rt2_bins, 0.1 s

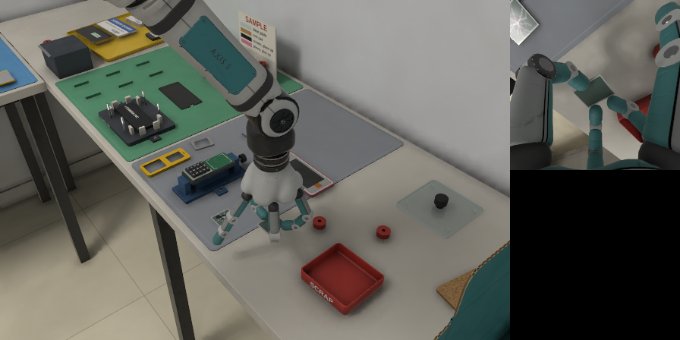R 612 141 47, 0 0 -100, 43 -90 0, 33, tips 0 -25 133, 96 -31 141, 13 20 132, -13 20 132, -100 -32 140. Camera 464 -505 706, 14 77 -62, 98 -21 -3

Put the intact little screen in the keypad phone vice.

0 124 142 133 128 128 126 226 128 128 128 128 128 128 128 128 128 128 128 128 128 128 128
